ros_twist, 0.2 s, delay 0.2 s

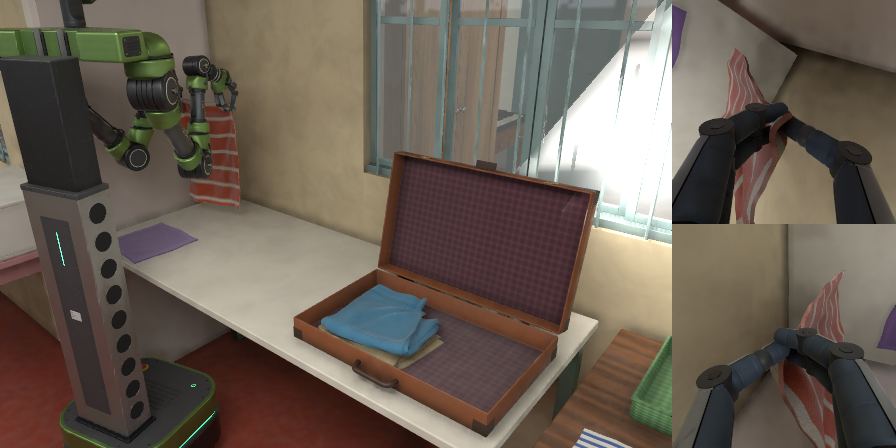R 571 -125 1272, 42 -1 -91, -89 17 -42, 0, tips 0 -4 141, 12 0 142, -12 8 145. L 571 133 1271, 42 -1 -91, 89 17 41, 0, tips 0 4 141, 12 -5 144, -12 -8 144. Base. Camera -1183 -1470 1699, 82 42 -39, 45 -89 -2

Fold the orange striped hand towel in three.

right_twist: {linear: {x: -0.005, y: -0.015, z: 0.001}, angular: {x: 0.01, y: 0.00, z: 0.00}}
right_gripper: {position: 0.000}
right_thumb: {thumb_x: 0.000, thumb_y: 0.000, thumb_z: 0.000}
right_index: {index_x: 0.000, index_y: 0.000, index_z: 0.000}
right_middle: {middle_x: 0.000, middle_y: 0.000, middle_z: 0.000}
left_twist: {linear: {x: -0.005, y: -0.015, z: 0.004}, angular: {x: 0.01, y: 0.00, z: 0.00}}
left_gripper: {position: 0.000}
left_thumb: {thumb_x: 0.000, thumb_y: 0.000, thumb_z: 0.000}
left_index: {index_x: 0.000, index_y: 0.000, index_z: 0.000}
left_middle: {middle_x: 0.000, middle_y: 0.000, middle_z: 0.000}
cmd_vel: {linear: {x: -0.059, y: -0.195}, angular: {z: -0.13}}
